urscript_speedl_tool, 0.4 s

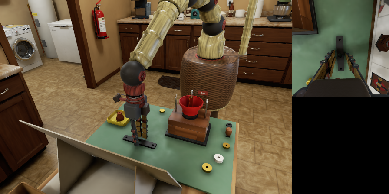R -54 520 564, 0 100 0, -42 0 -91, 39. Camera 1399, -3 51 86, 100 5 0

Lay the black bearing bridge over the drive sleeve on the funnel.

speedl(in_tool([-0.001, -0.001, 0.020, 0.00, 0.00, 0.00]), a=5)
rq_move(222)
